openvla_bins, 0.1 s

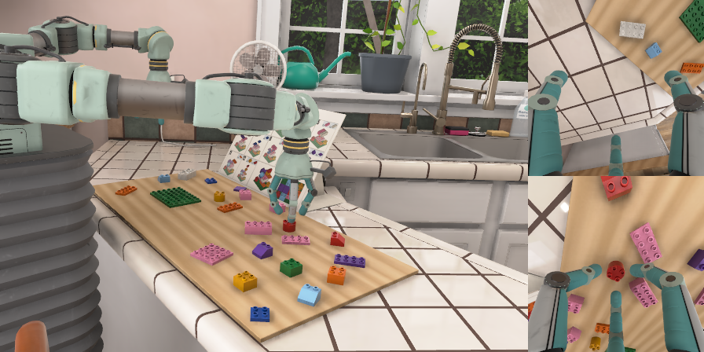R 65 86 1078, -5 96 28, -88 9 -47, 47, tips 0 -32 147, 27 16 147, -27 16 147. L -344 -196 1478, -4 96 29, 27 29 -92, 142, tips 0 82 147, 71 -41 147, -71 -41 147. Base. Camera 442, 5 -96 -28

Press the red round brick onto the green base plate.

128 128 128 128 128 128 85 128 128 128 128 128 128 128 128 128 128 128 128 128 128 128 255 128 128 128 128 128 128 128 128 128 128 128 128
